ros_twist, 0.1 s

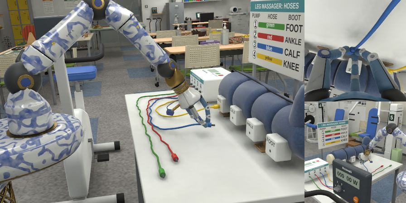R 655 -157 51, 45 -30 -84, 63 77 7, 7, tips 0 -24 145, 5 3 147, -5 2 147. Base. Camera -9 -1039 480, 43 85 -30, 88 -46 -6

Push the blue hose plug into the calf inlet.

twist: {linear: {x: 0.142, y: 0.013, z: -0.010}, angular: {x: 0.03, y: -0.03, z: 0.85}}
gripper: {position: 0.044}
thumb: {thumb_x: 0.000, thumb_y: 0.000, thumb_z: 0.000}
index: {index_x: 0.000, index_y: 0.000, index_z: 0.000}
middle: {middle_x: 0.000, middle_y: 0.000, middle_z: 0.000}
cmd_vel: {linear: {x: 0.000, y: 0.000}, angular: {z: 0.00}}
